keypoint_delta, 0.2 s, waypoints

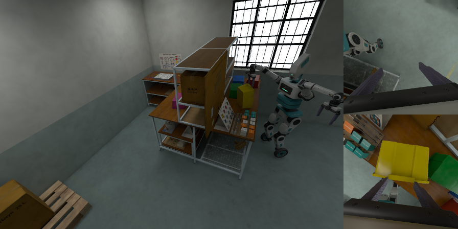R 1027 960 1910, 8 100 0, -6 0 100, 92. L 1439 1045 1150, 0 100 0, 7 0 -100, 128. Base. Camera 2210, -6 58 81, 99 11 0

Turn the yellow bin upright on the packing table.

R500500500500500508500500492 L500500500 B500500500
